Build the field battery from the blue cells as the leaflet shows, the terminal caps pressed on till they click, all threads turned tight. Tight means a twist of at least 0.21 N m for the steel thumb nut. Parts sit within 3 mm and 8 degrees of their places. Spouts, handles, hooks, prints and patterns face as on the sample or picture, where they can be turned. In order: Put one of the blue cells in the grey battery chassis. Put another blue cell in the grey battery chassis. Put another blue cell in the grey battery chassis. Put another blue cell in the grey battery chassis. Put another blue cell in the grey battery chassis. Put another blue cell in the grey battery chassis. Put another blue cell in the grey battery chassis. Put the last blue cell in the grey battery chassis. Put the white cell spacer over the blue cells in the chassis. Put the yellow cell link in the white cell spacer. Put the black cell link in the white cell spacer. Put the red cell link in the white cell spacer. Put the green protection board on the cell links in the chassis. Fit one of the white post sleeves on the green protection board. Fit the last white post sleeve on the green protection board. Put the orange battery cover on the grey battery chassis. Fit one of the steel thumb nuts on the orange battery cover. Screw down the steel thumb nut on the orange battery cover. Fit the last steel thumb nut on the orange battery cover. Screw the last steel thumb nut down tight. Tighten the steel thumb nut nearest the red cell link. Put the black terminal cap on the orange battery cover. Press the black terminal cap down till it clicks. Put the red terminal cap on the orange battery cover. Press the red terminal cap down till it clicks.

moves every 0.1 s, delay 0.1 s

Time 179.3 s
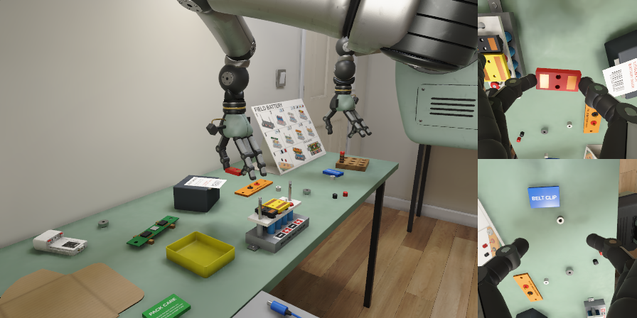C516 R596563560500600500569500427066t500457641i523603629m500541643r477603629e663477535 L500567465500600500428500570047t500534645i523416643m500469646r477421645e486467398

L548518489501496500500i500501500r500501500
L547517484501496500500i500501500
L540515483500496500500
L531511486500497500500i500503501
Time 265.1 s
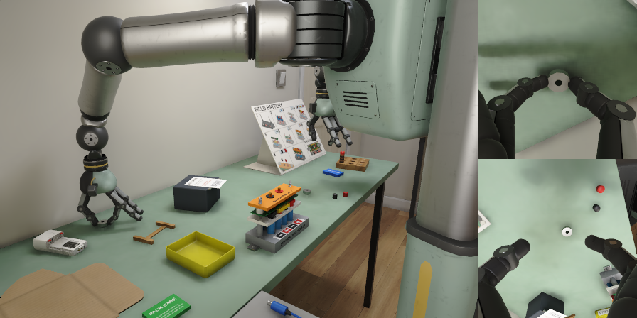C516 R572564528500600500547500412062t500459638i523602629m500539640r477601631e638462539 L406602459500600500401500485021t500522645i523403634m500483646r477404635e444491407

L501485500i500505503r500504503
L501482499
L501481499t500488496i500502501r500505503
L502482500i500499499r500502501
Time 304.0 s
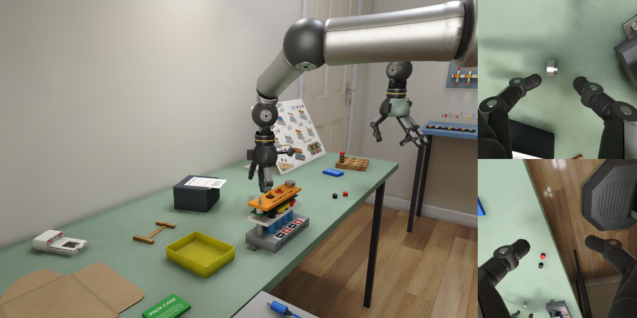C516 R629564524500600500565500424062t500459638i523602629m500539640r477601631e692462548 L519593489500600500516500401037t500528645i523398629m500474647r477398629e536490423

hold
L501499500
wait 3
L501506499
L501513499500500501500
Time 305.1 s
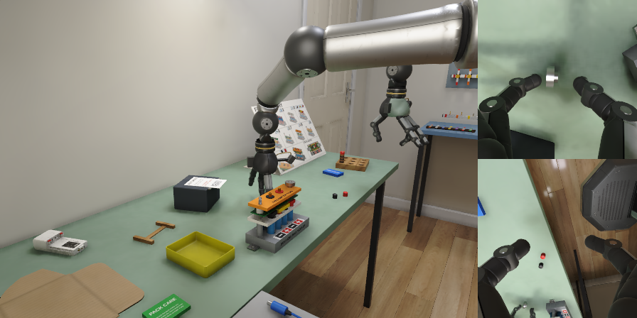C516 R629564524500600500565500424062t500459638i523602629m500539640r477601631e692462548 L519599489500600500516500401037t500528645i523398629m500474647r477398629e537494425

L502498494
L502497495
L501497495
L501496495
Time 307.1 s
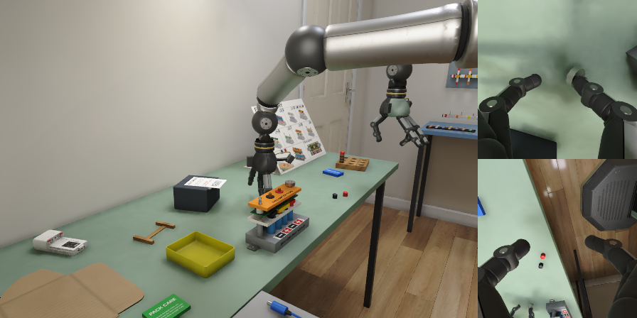C516 R629564524500600500565500424062t500459638i523602629m500539640r477601631e692462548 L518598490500600500516500401037t500528645i523398629m500474647r477398629e537493426

L501499501
L501499500
L501499500
hold
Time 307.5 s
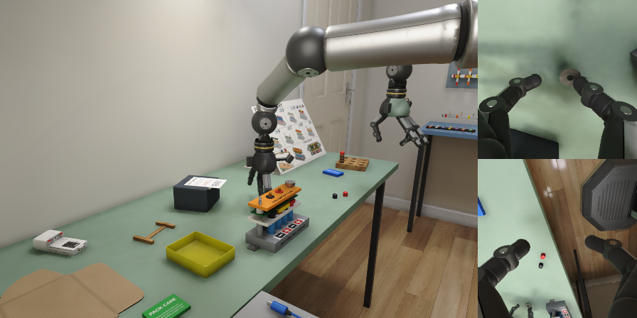C516 R629564524500600500565500424062t500459638i523602629m500539640r477601631e692462548 L518598491500600500516500401037t500528645i523398629m500474647r477398629e538494427

hold
L502497492
L503497486501500500500
L502502487
L501509493
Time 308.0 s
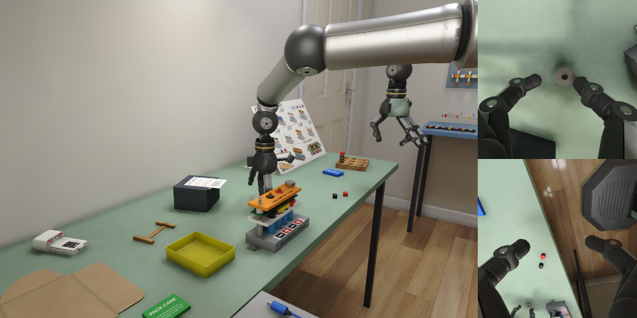C516 R629564524500600500565500424062t500459638i523602629m500539640r477601631e692462548 L519598488500600500516500401037t500528645i523398629m500474647r477398629e536493424

L501511497
L501508499
hold
hold
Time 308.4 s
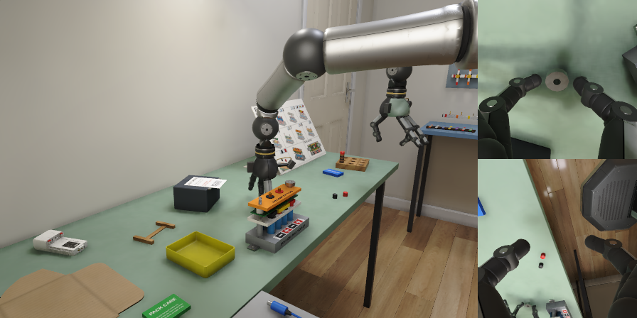C516 R629564524500600500565500424062t500459638i523602629m500539640r477601631e692462548 L519602487500600500516500401037t500528645i523398629m500474647r477398629e536495423

hold
hold
Lt500498500m500502500
Lt500495500m500505500
Lm500505500
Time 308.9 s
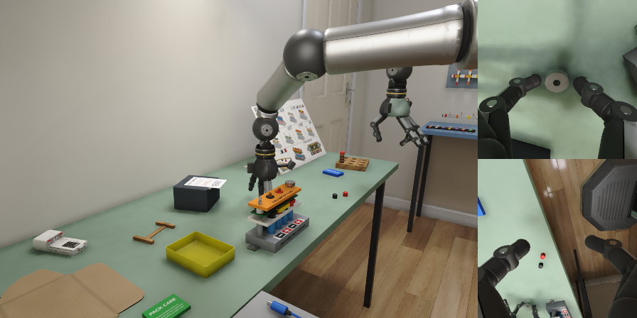C516 R629564524500600500565500424062t500459638i523602629m500539640r477601631e692462548 L519602487500600501516501401037t500528645i523398629m500474647r477398629e536495423

Lt500495500m500505500
Lt500495500m500505500
Lt500495500m500505500
Lt500495500m500505500
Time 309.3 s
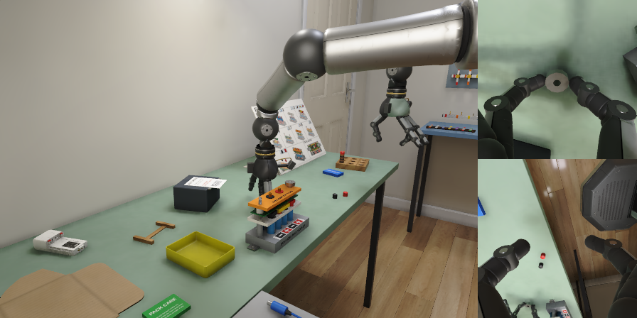C516 R629564524500600500565500424062t500459638i523602629m500539640r477601631e692462548 L519602487500600501516501401026t500523645i523398629m500479647r477398629e536495423

Lt500498499m500504499
Lt500493498i500502502m500511496r500502502
Lt500489495i500505504m500518492r500505504
L501498499t500487495i500506505m500520492r500506505
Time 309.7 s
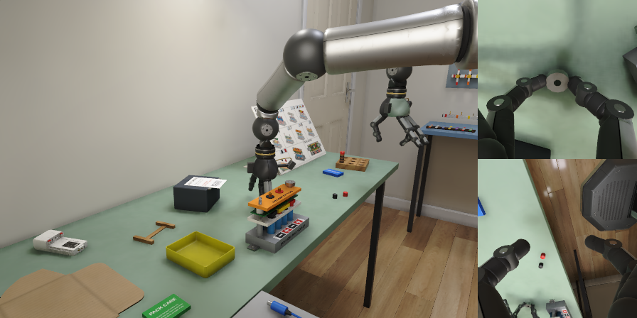C516 R629564524500600500565500424062t500459638i523602629m500539640r477601631e692462548 L519602487500600501516501401022t500521645i523398630m500481647r477399630e536495423

L501491499t500487495i500506505r500506505
L501481499i500506505r500506505
L500470496500498500500i500507505r500507505
L500462491500494500500i500507504r500507504
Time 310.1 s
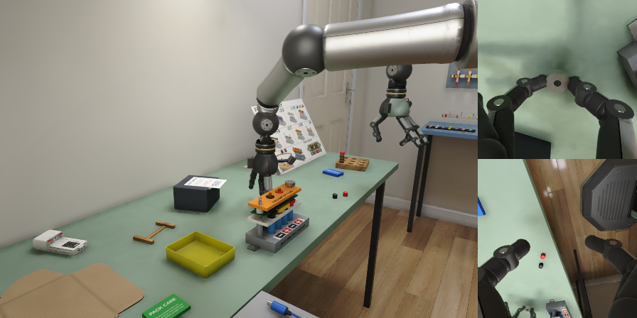C516 R629564524500600500565500424062t500459638i523602629m500539640r477601631e692462548 L519597486500600501516501401020t500520645i523405635m500482646r477405636e535493422

Re499501500 L499458481500484500500i500507504r500507504e493477480
L497458472499474500500i500507504r500507504e492472473
L496463464499469499500i500506504r500507504e493473467
L496470459500469499500i500506503r500506504e495475464
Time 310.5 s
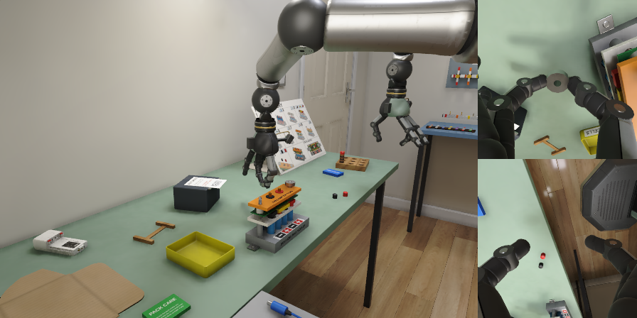C516 R629564524500600500565500424062t500459638i523602629m500539640r477601631e692462548 L518581479499600500538501408020t500520645i523412640m500482646r477413640e532483411

L495476455500469500500i500506503r500506503e497478461
L495478453499469500500i500506503r500506503e498487458
L496481453499470499500e499497456
L495482453500469500500e502498456
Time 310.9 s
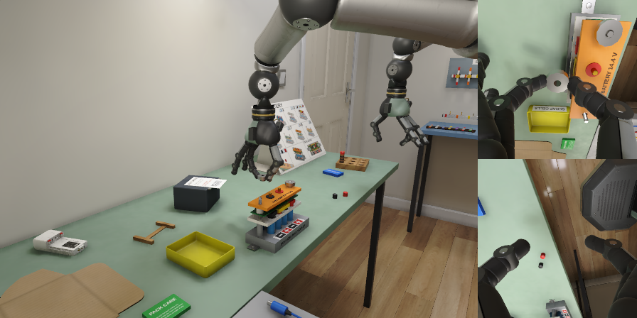C516 R629563524500600500565500424062t500459638i523602629m500539640r477601631e692462548 L515569458500600500580500440020t500520645i523420644m500482646r477421644e530474392

L495485454500471500500e505495459
L496489457499474500500e506497463
L498498467499483500500
L499507478499492500500
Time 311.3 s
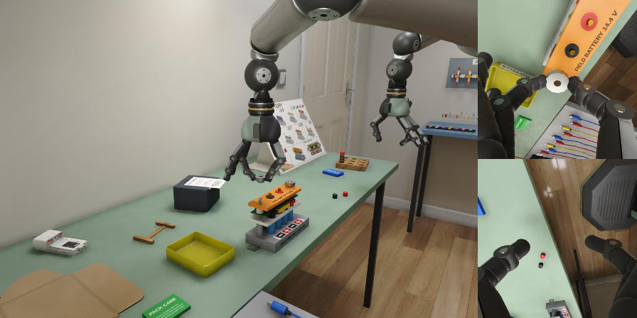C516 R629563524500600500565500424062t500459638i523602629m500539640r477601631e692462548 L513564438500600501597500477020t500520645i523422645m500482646r477422645e531473372

L499506490
hold
L502499500500500500500
hold
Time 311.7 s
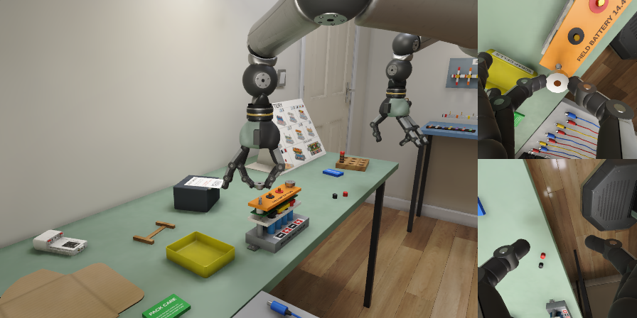C516 R629564524500600500565500424062t500459638i523602629m500539640r477601631e692462548 L512566434500600500598500481020t500520645i523422645m500482646r477422645e532475367

hold
L501501500
L501504499
L502505499
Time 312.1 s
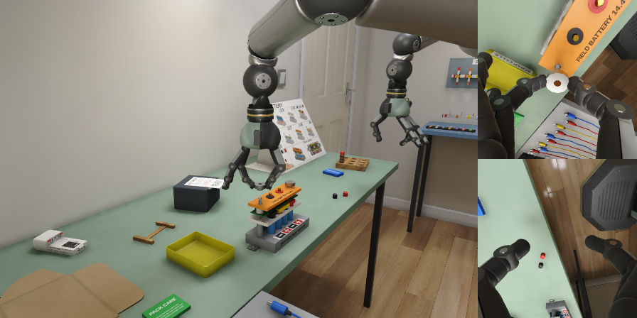C516 R629564524500600500565500424062t500459638i523602629m500539640r477601631e692462548 L512567434500600500598500481020t500520645i523422645m500482646r477422645e532475367

L502504499
L502504499
L502504499
L502504500
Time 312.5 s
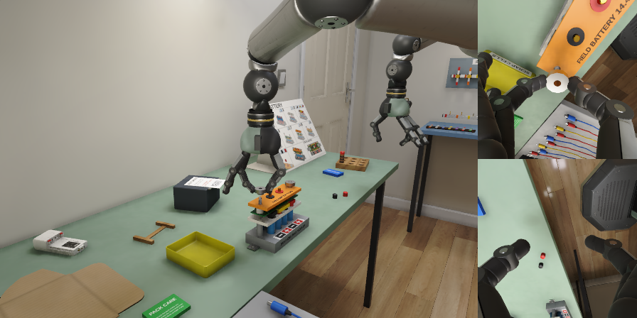C516 R629564524500600500565500424062t500459638i523602629m500539640r477601631e692462548 L512569434500600500598500481020t500520645i523422645m500482646r477422645e532476367

L502504500
L501504500
L501504500
L502505500
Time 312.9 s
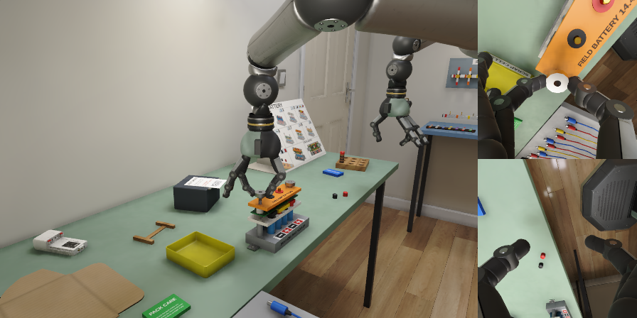C516 R629564524500600500565500424062t500459638i523602629m500539640r477601631e692462548 L512572434500600500598500481020t500520645i523422645m500482646r477422645e532477367

L502505500
L501504499
L501504499
L502504500
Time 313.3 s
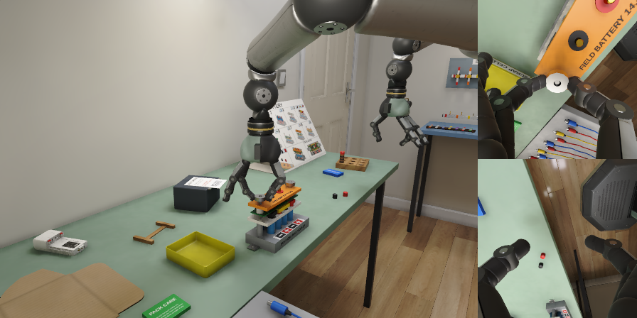C516 R629564524500600500565500424062t500459638i523602629m500539640r477601631e692462548 L512574434500600500598500481020t500520644i523422645m500482646r477422645e532478368

L502504500
L502498500
hold
hold
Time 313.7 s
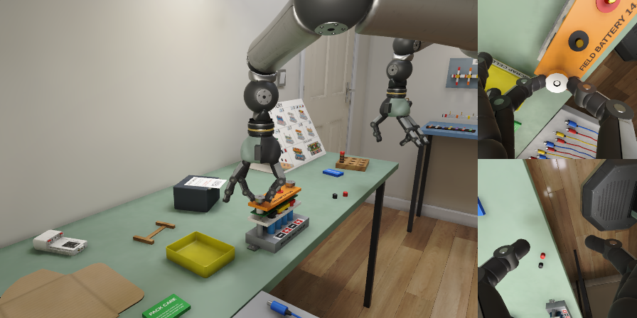C516 R629564524500600500565500424062t500459638i523602629m500539640r477601631e692462548 L512575434500600500598500481020t500519644i523422645m500482646r477422645e531478368

hold
hold
hold
L502499500500522500500t500487495m500523490
L502499500500545499500t500486495
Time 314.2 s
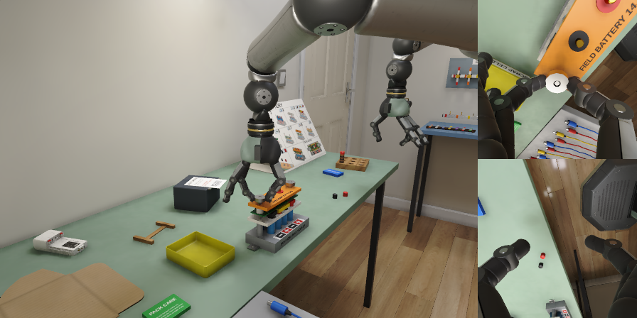C516 R629564524500600500565500424062t500459638i523602629m500539640r477601631e692462548 L512575434500600500597500477020t500519644i523422645m500482646r477422645e531478368

L502499500500552499500e499496506
L502499500500553500500
L502499500500553500500
L502499500500552500500e500493504
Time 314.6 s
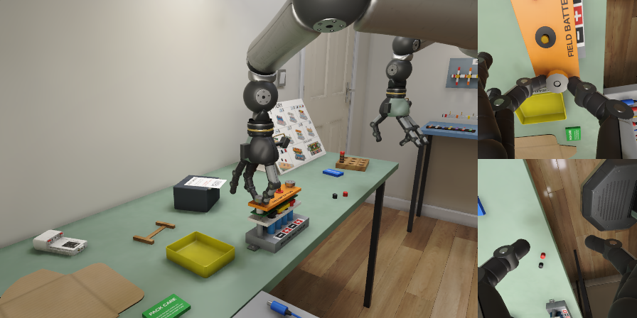C516 R629564524500600500565500424062t500459638i523602629m500539640r477601631e692462548 L512575434500600500552500415020t500520644i523422645m500482646r477422645e531477368

L502499500500553500500
L502499499500553500500
L502499499500553499500
L502499499500553499500e500493505
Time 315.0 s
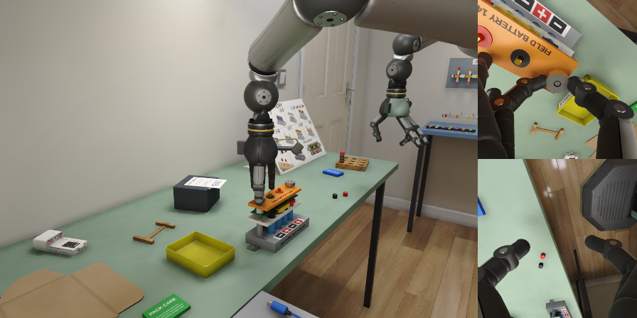C516 R629564524500600500565500424062t500459638i523602629m500539640r477601631e692462548 L512575434500600500475500403020t500520644i523422645m500482646r477422645e532475369

L502499500500553500500e499499504
L502499500500553501500
L502499499500553500500
L502499499500553500500
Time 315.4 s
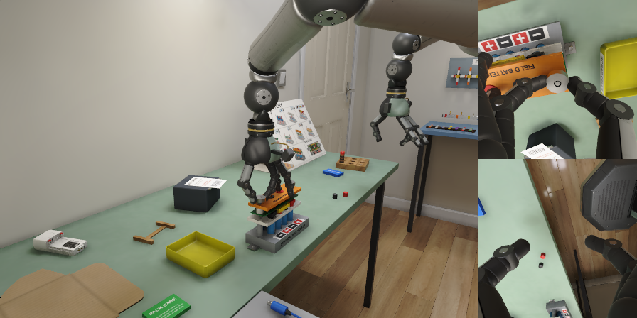C516 R629564524500600500565500424062t500459638i523602629m500539640r477601631e692462548 L512575434500600500413500451020t500520645i523422645m500482646r477422645e532475369

L502499499500553500500
L502499499500553500500
L502499499500553500500
L502499499500553500500
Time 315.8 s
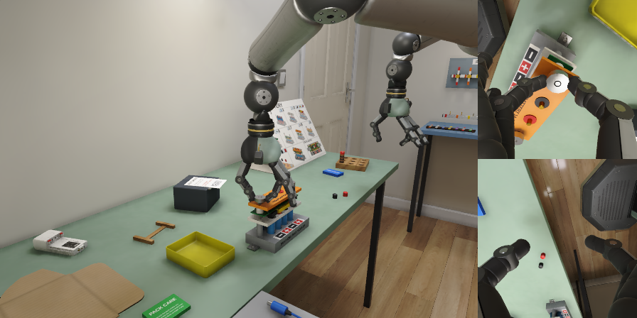C516 R629564524500600500565500424062t500459638i523602629m500539640r477601631e692462548 L512575434500600500404500529020t500520645i523422645m500482646r477422645e532474369

L502499499500553500500
L501499499500553500500e499504501
L501499499500553500500
L501499499500553500500
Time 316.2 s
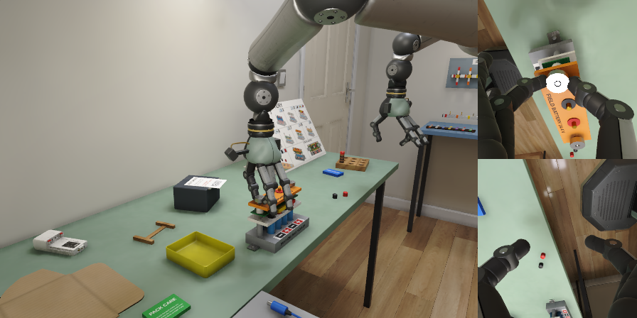C516 R629564524500600500565500424062t500459638i523602629m500539640r477601631e692462548 L512575434500600500455500589020t500520645i523422645m500482646r477422645e532475369

L502499500500553500500
L502499500501552500500
L501499500501553500500
L501499500500553500500
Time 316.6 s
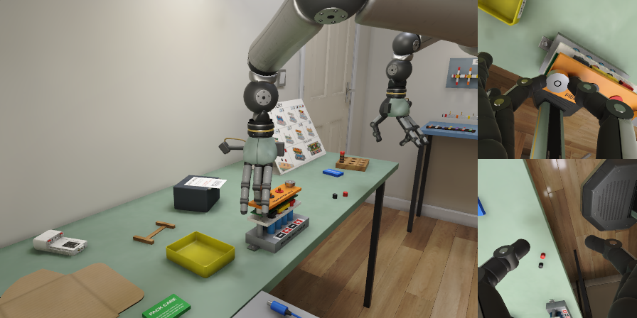C516 R629564524500600500565500424062t500459638i523602629m500539640r477601631e692462548 L512575434500600501532499595020t500520645i523422645m500482646r477422645e532474368

L502499500500554500500
L502499500500549500500
L502499500500531500500
hold
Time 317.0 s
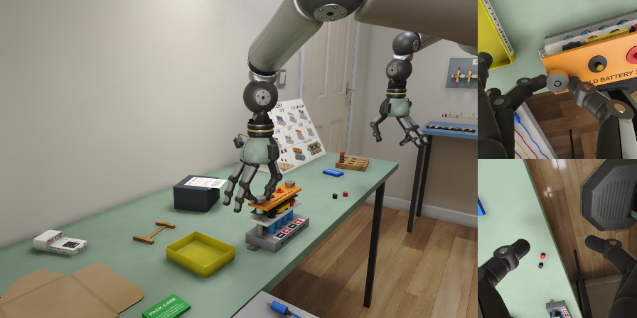C516 R629564524500600500565500424062t500459638i523602629m500539640r477601631e692462548 L512575434500600500588500548020t500520645i523422645m500482646r477422645e532473369

hold
hold
L502499500500503500500t500492497m500512496
L502499500500506500500t500501500m500501500
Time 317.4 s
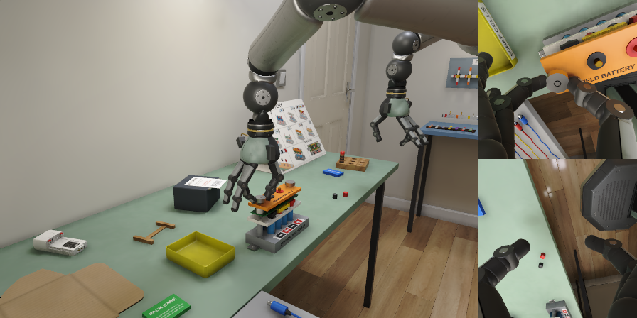C516 R629564524500600500565500424062t500459638i523602629m500539640r477601631e692462548 L512575434500600500590500544020t500520645i523422645m500482646r477422645e532473369

L502499500501506500500m500499500
L501499500501504500500t500501500
L501499499500500500500t500501500
L501499500500494500500t500502500m500500499
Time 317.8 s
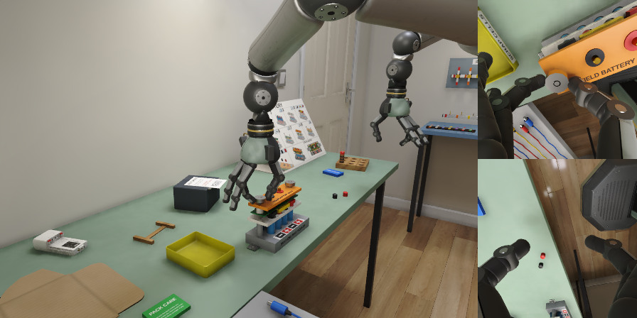C516 R629564524500600500565500424062t500459638i523602629m500539640r477601631e692462548 L512575434500600501593499537024t500521645i523422645m500480647r477422645e532473369

L501499500500475500500t500505500i500498499m500496500r500498499
L502499500499456500500t500505500i500488494m500495500r500487493
L502499499499448501500i500486492r500483491
L501499500500447501500i500486492r500482489
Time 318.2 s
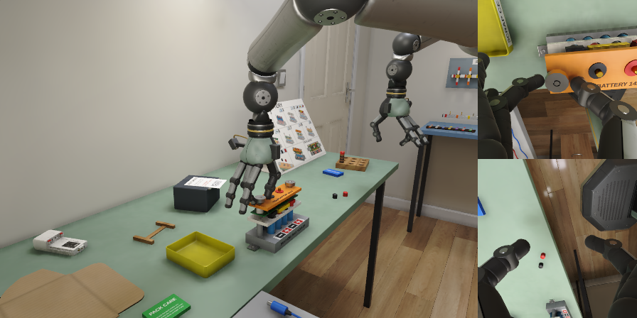C516 R629564524500600500565500424062t500459638i523602629m500539640r477601631e692462548 L512575434501600500566499575031t500525645i523416642m500476646r477416642e532475369

L501499500500446500500i500487491r500487491e499503503
L501499500500446500500i500489492r500494495
L502499500499447500500i500492493r500496497
L502499499499447500500i500495496r500496496e499503504
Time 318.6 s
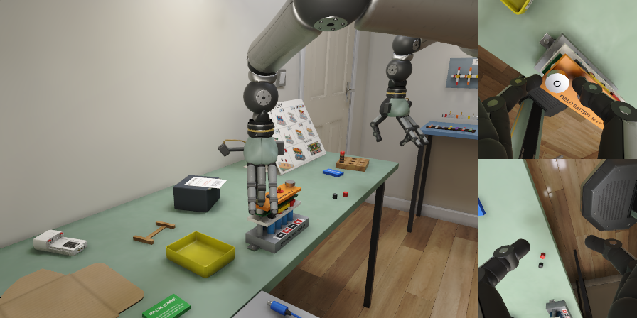C516 R629564524500600500565500424062t500459638i523602629m500539640r477601631e692462548 L512575434500600500491500600034t500527645i523401632m500475646r477401633e532477368

L501498500500446501500
L501498500500446501500r500497497
L501499500500446500500e499502504
L501499500500447500500
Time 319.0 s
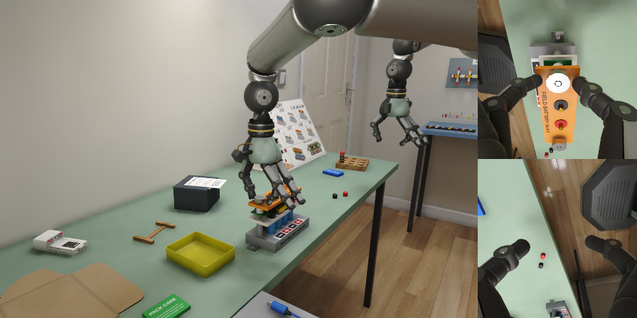C516 R629564524500600500565500424062t500459638i523602629m500539640r477601631e692462548 L512575434500600500421500561034t500527645i523397629m500475646r477401632e531479367

L501499500499446500500
L502499499499446500500
L501499500500446500500r500496496e500500502
L501499500500446500500
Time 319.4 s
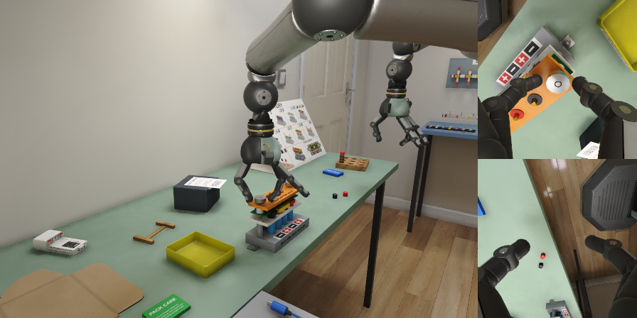C516 R629564524500600500565500424062t500459638i523602629m500539640r477601631e692462548 L512575434500600500401500484034t500527645i523397629m500475646r477400632e531480368

L502498500500447500500
L502499500499447500500
L501499499499446500500
L501499500500446501500e499501501
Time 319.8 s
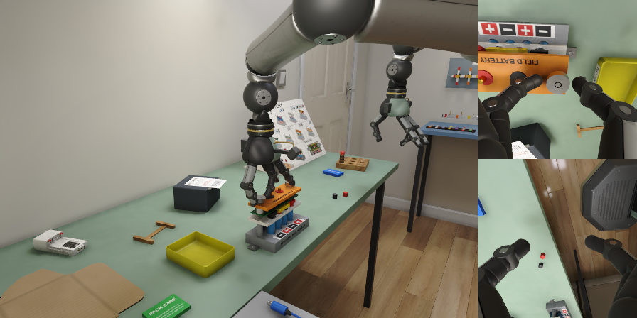C516 R629563524500600500565500424062t500459638i523602629m500539640r477601631e692463548 L512575434501600500444500417034t500527645i523397629m500475646r477400632e531481367

L501499500500446501500
L501499500500446500500e500497503
L502500499500447500500
L501497500499447500500e499500502
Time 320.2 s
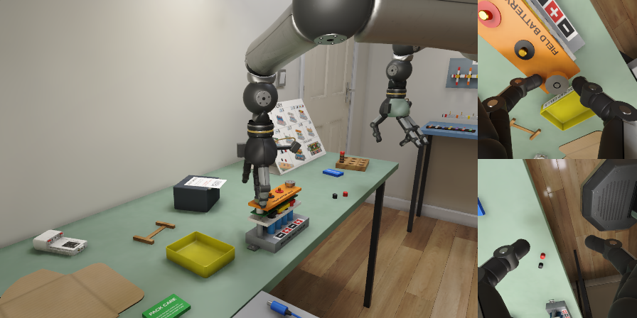C516 R629564524500600500565500424062t500459638i523602629m500539640r477601631e692463548 L512575434500600501522500402034t500527645i523397629m500475646r477400632e531481367

L502498500499446500500
L502500500500446500500
L501500499500447500500e500502502
L501498499500450501500
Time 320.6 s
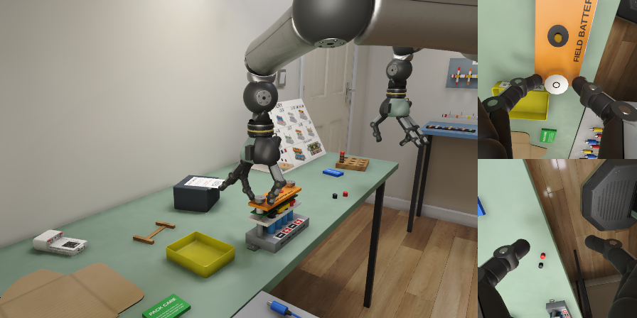C516 R629564524500600500565500424062t500459638i523602629m500539640r477601631e692462548 L512575434501600500586499450034t500527645i523397629m500475646r477400632e531482367

L501498500500469501500
L502499500500489500500
hold
hold
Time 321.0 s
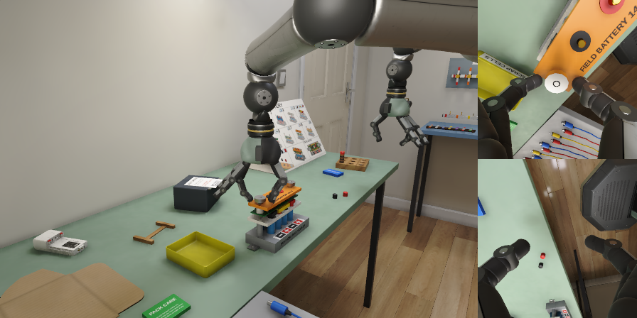C516 R629564524500600500565500424062t500459638i523602629m500539640r477601631e692462548 L512575434500600501599500486034t500527645i523397629m500475646r477400632e531483366

L501499500500502500500t500499500m500501500r500497498
L501498500500503500500t500495500m500505500
L501498500500503500500
L501498500500507500500m500505500
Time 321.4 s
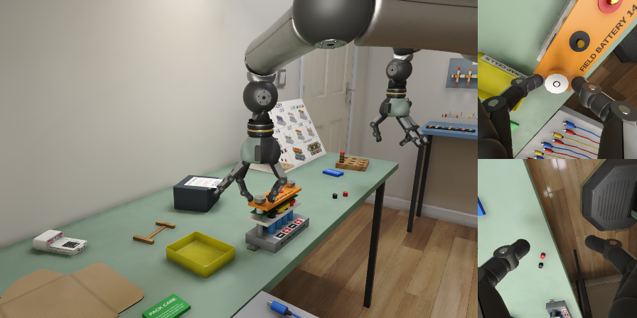C516 R629564524500600500565500424062t500459638i523602629m500539640r477601631e692462548 L512575434501600501599499484033t500526645i523397629m500476646r477399630e531482367

L501498500500525500500t500495500m500505500
L501498500500544501500t500495500m500505500e499497503
L501499500501552501500m500500501
L501499500501552500500t500495498i500501501m500508497r500501501e500494502
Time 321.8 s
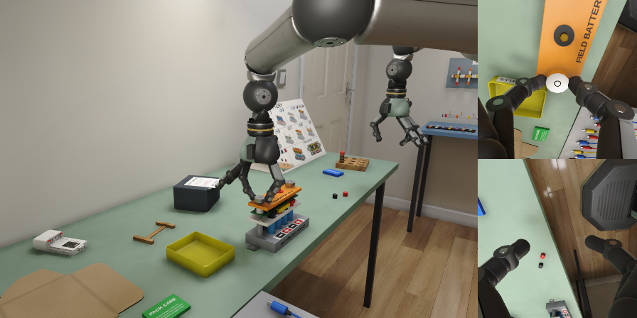C516 R629564524500600500565500424062t500459638i523602629m500539640r477601631e692462548 L512574434500600500586500449024t500521645i523397629m500480647r477398629e531482367

L501499499500553500500t500490496i500504503m500516493r500506505
L501499500500553500500t500486494i500507506m500524489
L501499500500553500500i500507505m500522490r500506505
L501498500501552500500t500485494i500506505m500522491r500506505
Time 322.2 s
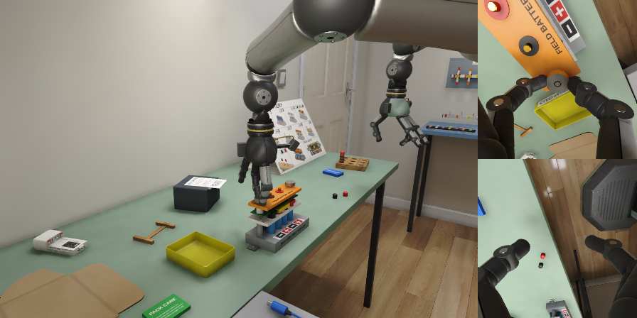C516 R629564524500600500565500424062t500459638i523602629m500539640r477601631e692463548 L512575434501600500513500401021t500520645i523402633m500482646r477402633e531480367

L501498500501553500500i500506505r500506505e500495503
L501498500500553501500i500507504r500507505
L501498500500553501500
L501498500500553500500i500505503
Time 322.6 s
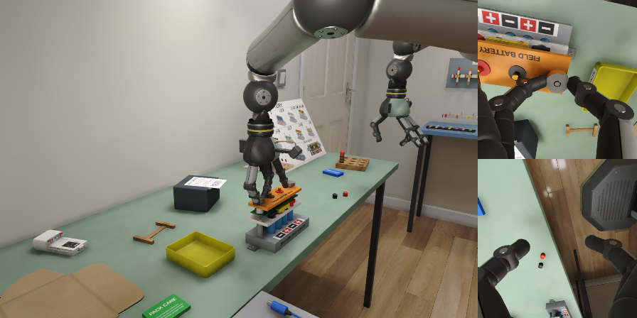C516 R629564524500600500565500424062t500459638i523602629m500539640r477601631e692463548 L512575434500600500438500422021t500520644i523410639m500482646r477409639e532479367

L501498500501553500500i500507504r500504502e499495505
L501498500501553500500i500507504r500505503
L501499500501552500500
L501498501500553501500t500486495i500504502r500505503e500494504
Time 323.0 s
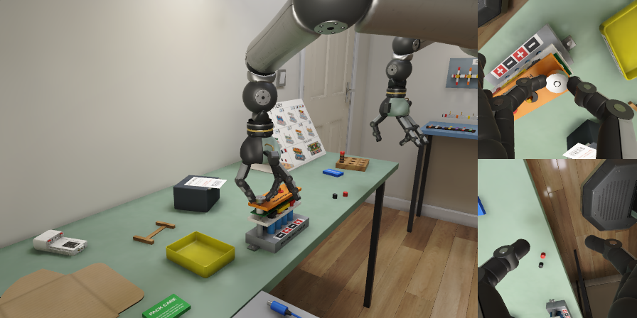C516 R629564524500600500565500424062t500459638i523602629m500539640r477601631e691462548 L512575434501600501400501490020t500520644i523417643m500481646r477414642e531478368

L502498501500554501500i500504502
L502498500500553500500
L502498500501553500500
L502498500501553500500e500494504
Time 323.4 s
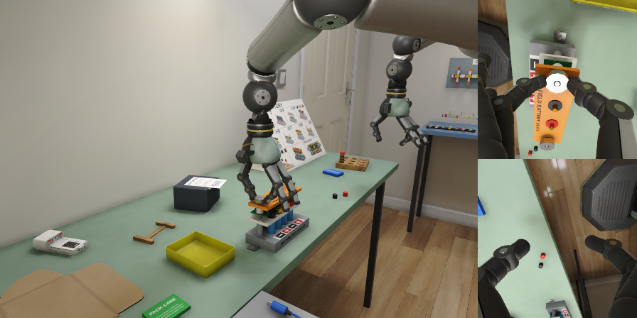C516 R629564524500600500565500424062t500459638i523602629m500539640r477601631e692463548 L512575434501600500424500565021t500520644i523421645m500482646r477418644e532476368

L502498500500553500500
L502498500500553500500
L502498500501553500500e499504502
L502498500501553500500
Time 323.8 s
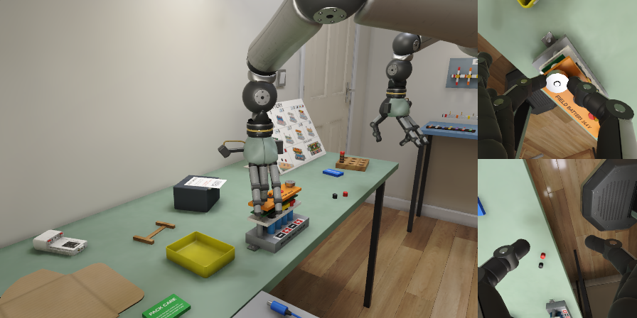C516 R629564524500600500565500424062t500459638i523602629m500539640r477601631e692462548 L512575434501600500494500600021t500520644i523422645m500481646r477418644e532474369

L502498500501553500500
L502498500500554501500
L502498500500553501500e500493505
L501498499501549500500
